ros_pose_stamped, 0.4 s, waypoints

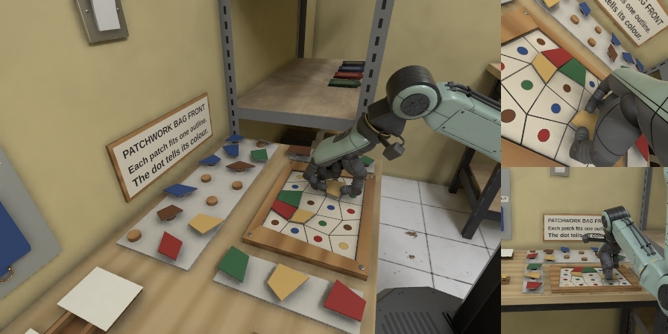R 425 -92 1, -14 -4 -99, 87 -48 -10, 16, tips 23 32 129, 23 80 131, 8 54 76, -13 51 67. Base. Camera 606 403 384, 2 -85 -53, -100 1 -4
pose: {position: {x: 0.4252, y: -0.0922, z: 0.0010}, orientation: {x: -0.858, y: -0.508, z: 0.071, w: 0.017}}
gripper: {position: 0.0157}
thumb: {thumb_x: 0.0227, thumb_y: 0.0325, thumb_z: 0.1286}
index: {index_x: 0.0229, index_y: 0.0801, index_z: 0.1307}
middle: {middle_x: 0.0079, middle_y: 0.0545, middle_z: 0.0759}
ring: {ring_x: -0.0135, ring_y: 0.0514, ring_z: 0.0669}
base: {forward: 0.0000, left: 0.0000, turn_left: 0.000}

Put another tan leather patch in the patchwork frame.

pose: {position: {x: 0.4251, y: -0.0922, z: 0.0009}, orientation: {x: -0.858, y: -0.508, z: 0.071, w: 0.017}}
gripper: {position: 0.0172}
thumb: {thumb_x: 0.0226, thumb_y: 0.0314, thumb_z: 0.1287}
index: {index_x: 0.0229, index_y: 0.0813, index_z: 0.1311}
middle: {middle_x: 0.0080, middle_y: 0.0546, middle_z: 0.0759}
ring: {ring_x: -0.0135, ring_y: 0.0515, ring_z: 0.0668}
